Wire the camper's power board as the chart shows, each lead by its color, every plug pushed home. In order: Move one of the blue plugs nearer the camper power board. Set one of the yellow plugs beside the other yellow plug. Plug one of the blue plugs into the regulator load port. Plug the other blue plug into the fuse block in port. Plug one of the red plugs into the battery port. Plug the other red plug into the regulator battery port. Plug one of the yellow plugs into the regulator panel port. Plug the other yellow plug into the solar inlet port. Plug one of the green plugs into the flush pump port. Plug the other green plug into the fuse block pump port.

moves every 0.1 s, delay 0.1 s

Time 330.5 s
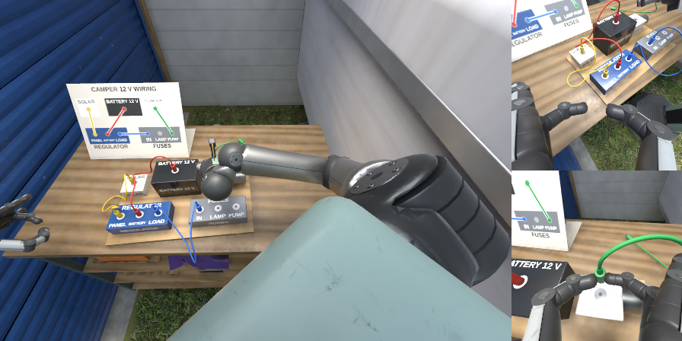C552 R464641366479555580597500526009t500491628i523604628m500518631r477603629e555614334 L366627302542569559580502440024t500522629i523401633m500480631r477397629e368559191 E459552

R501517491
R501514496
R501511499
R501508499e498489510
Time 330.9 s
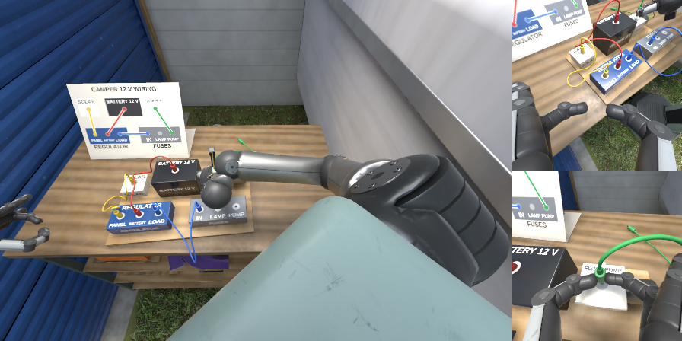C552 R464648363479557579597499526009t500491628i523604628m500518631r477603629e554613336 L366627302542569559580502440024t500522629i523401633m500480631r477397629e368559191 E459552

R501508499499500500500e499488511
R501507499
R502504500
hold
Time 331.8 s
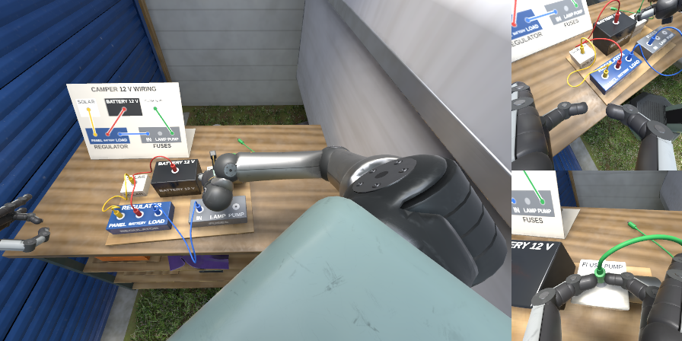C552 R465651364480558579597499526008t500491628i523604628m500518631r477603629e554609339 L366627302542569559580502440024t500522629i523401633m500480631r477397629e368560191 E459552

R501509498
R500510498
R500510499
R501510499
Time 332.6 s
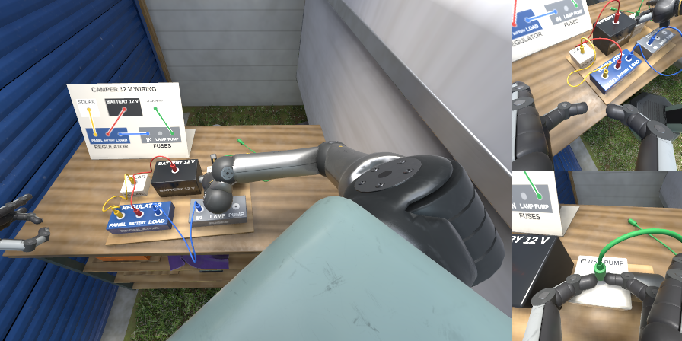C552 R465654364480557579597499525009t500491628i523604628m500518630r477607625e552606342 L366628302542569559580502440024t500522629i523401633m500480631r477397629e368560192 E459552

Rr500503497
Rt500489501i500499501m500498500r500499501
R501499499500499500500t500484502m500501500r500494505
R502498499t500482502m500501500r500494506
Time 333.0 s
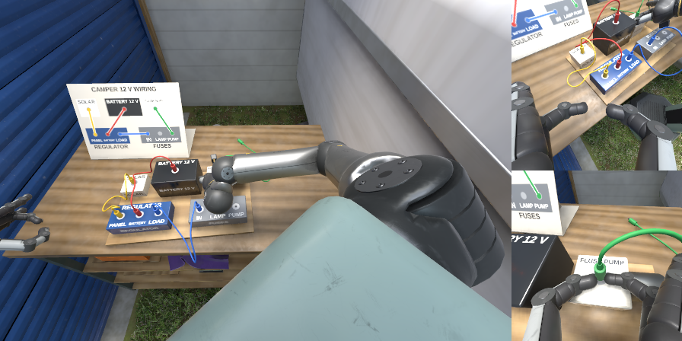C552 R465654364480557579597499525009t500491628i523604628m500517630r477608624e552606342 L366627302542569559580502440024t500522629i523401633m500480631r477397629e368560192 E459552

R503497500500500500500t500485501i500499501r500497503
R504496500t500490500
R504495500t500497500r500497503
R503491501t500504500r500498502
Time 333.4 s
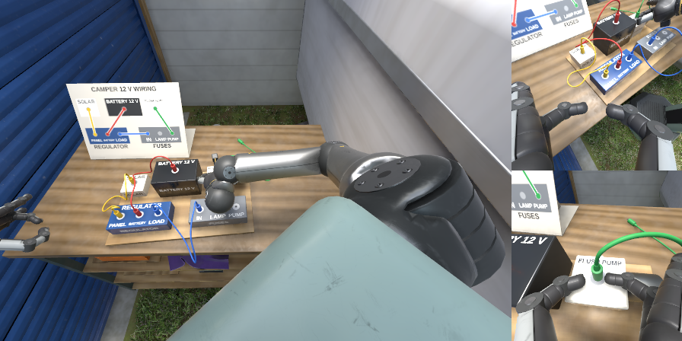C552 R466654364480558579597498526026t500474629i523603629m500518630r477604628e553607341 L366627302542569559580502440024t500522629i523401633m500480631r477397629e368559191 E459552

R502487504t500506500r500499501
R501485504t500506500
R500485503
R500489502
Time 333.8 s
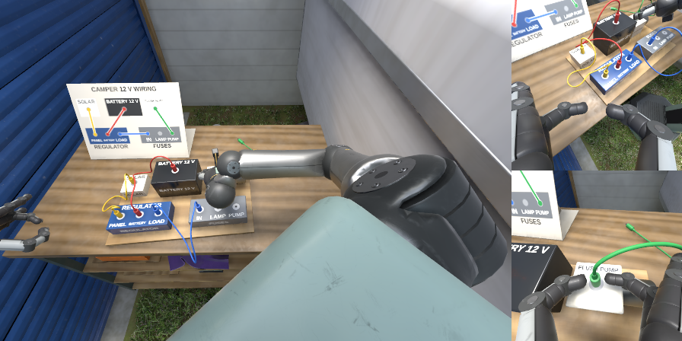C552 R466648365480558579597499526022t500478629i523603629m500518630r477602629e557610338 L366627302542569559580502440024t500522629i523401633m500480631r477397629e368559191 E459552

hold
hold
R501499499
hold
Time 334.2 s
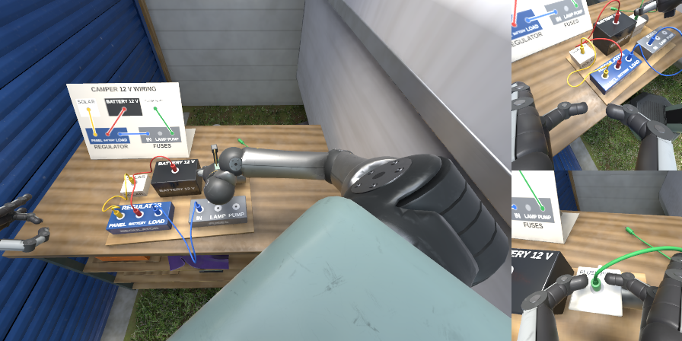C552 R466647366480558579597499526021t500480629i523603629m500518630r477602629e557610337 L366627302542569559580502440024t500522629i523401633m500480631r477397629e368559191 E459552

hold
Rm500499500
R500499500t500503500m500495500
hold
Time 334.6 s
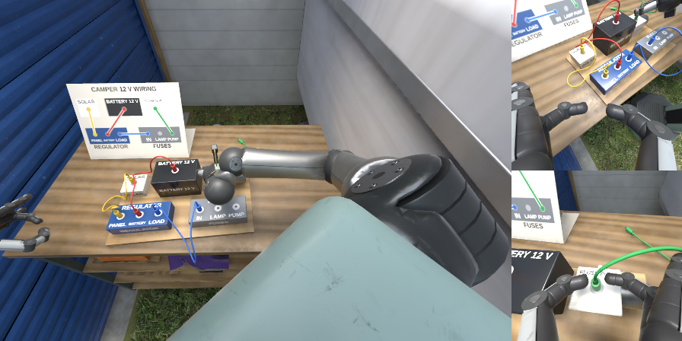C552 R466646366480558579597499526021t500480629i523603629m500518630r477602629e557610337 L366627302542569559580502440024t500522629i523401633m500480631r477397629e368559191 E459552

Rt500504500m500495500
Rt500504500m500495500
Rt500504500m500495500
Rt500504500m500495500
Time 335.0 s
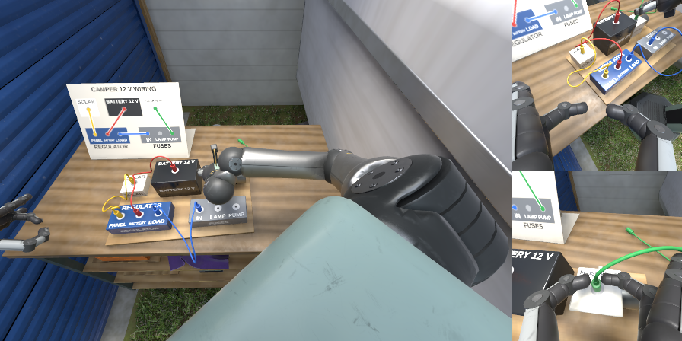C552 R466646366480558579597499526011t500483629i523603629m500512631r477602629e557610337 L366627302542569559580502440024t500522629i523401633m500480631r477397629e368559191 E459552

Rt500504500m500495500
Rt500504500m500495500
Rt500504500m500500499
Rt500502498m500496497
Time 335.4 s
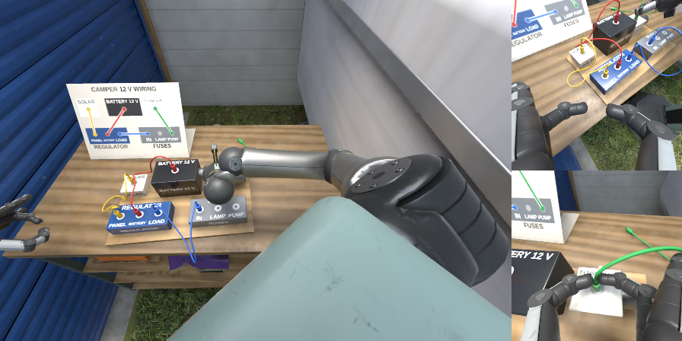C552 R466646366480558579597499526003t500487630i523603629m500508631r477602629e557610337 L366627302542569559580502440024t500522629i523401633m500480631r477397629e368559191 E459552

Rt500508495i500497502m500487492r500497502
Rt500512491i500494505m500478485r500494505
Rt500514490i500493505m500477483r500494505
R501500499i500494505m500478484r500494505
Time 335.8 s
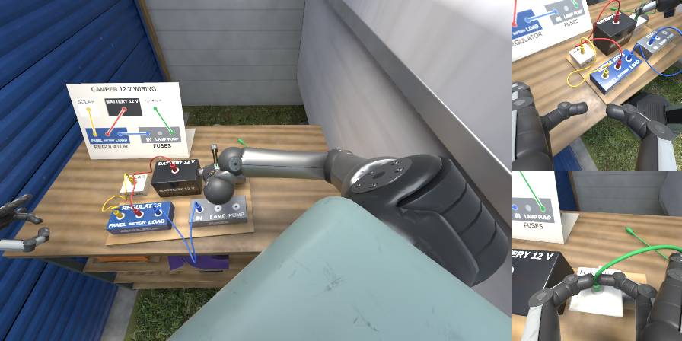C552 R466647366480558579597499526001t500488629i523600632m500507630r477600631e557610337 L366627302542569559580502440024t500522629i523401633m500480631r477397629e368559191 E459552

Ri500494505r500494505
R501501498i500493504r500493505
R501502498i500493504r500493505
R501503499t500513492i500494504
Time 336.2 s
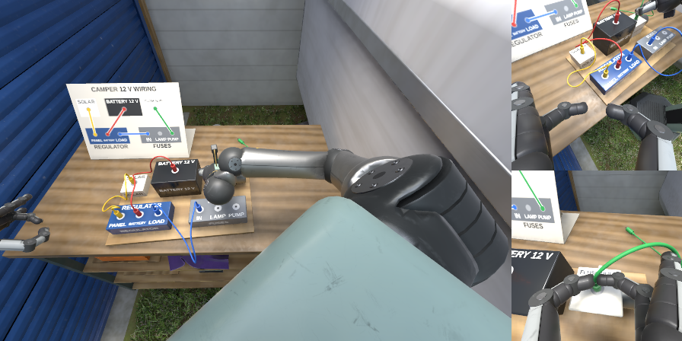C552 R466647366480558579597499526000t500489628i523593637m500506629r477593637e556610338 L366627302542569559580502440024t500522629i523401633m500480631r477397629e368559191 E459552

R501505499i500493504r500495503
R501508499
R501509499
R502510499i500495502r500497501
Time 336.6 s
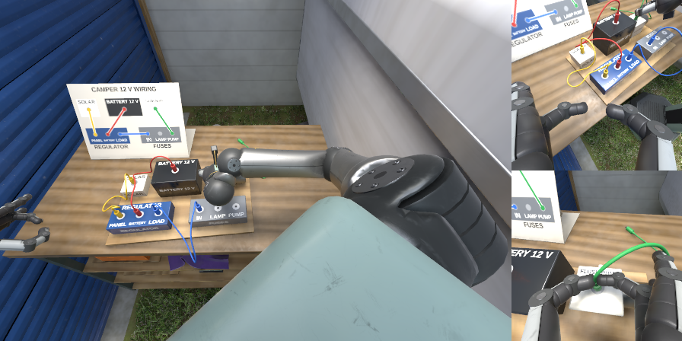C552 R465648366479557580597499526000t500489627i523583643m500506629r477586642e555608340 L366627302542569559580502440024t500522629i523401633m500480631r477397629e368560192 E459552

R502512498i500495502m500479486r500497501
R502513498
Rr500495502
hold
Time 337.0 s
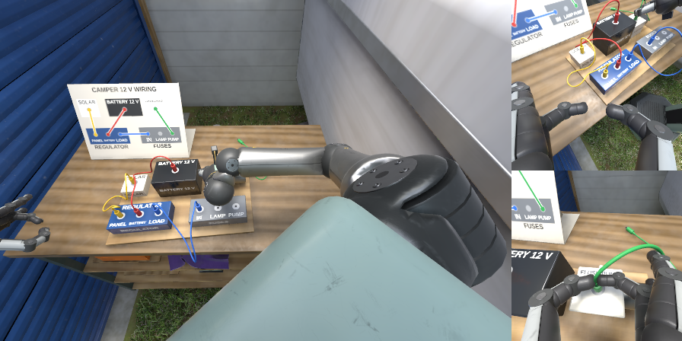C552 R465648367479557580597500525000t500489627i523579644m500507629r477583643e555607341 L366627303542569559580502440024t500522629i523401633m500480631r477397629e368560192 E459552

hold
R502506498500500499500r500498501
R501500498501500500500t500508496i500505498m500485491r500504498
R501499498t500498500i500516491m500499498r500513493
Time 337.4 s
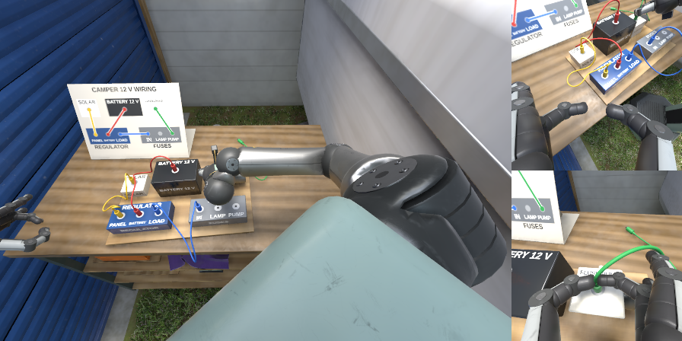C552 R465648367479557580597500525000t500489627i523578644m500507629r477579644e555608340 L366628303542569559580502440024t500522629i523401633m500480631r477397629e368560192 E459552

Rt500491502i500517490m500511502r500519489
R501499498t500489502i500517489m500513502r500516489
R501498497t500489502i500512491m500514502r500513490
R502497495t500494501i500508493m500508501r500506495
